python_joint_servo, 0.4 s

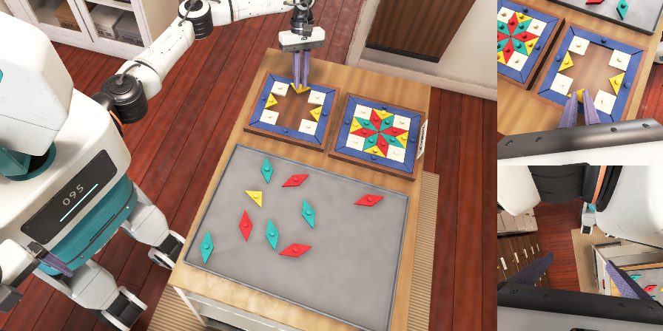R joints 123 51 -70 135 -41 104 -85, 213 -181 226, 0 0 -100, 0 100 0, 128. L joints 86 100 -84 55 -69 92 -88, 280 709 53, 27 -27 -93, -69 -73 1, 14. Torso joints 312. Base. Camera 599 -67 936, -28 42 -86, 83 56 1
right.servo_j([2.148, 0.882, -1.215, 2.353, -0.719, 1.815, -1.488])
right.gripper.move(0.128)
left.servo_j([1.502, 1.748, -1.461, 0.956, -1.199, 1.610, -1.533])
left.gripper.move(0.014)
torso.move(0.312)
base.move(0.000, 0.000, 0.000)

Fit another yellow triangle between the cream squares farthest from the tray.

left.servo_j([1.498, 1.750, -1.470, 0.960, -1.192, 1.599, -1.534])
left.gripper.move(0.009)
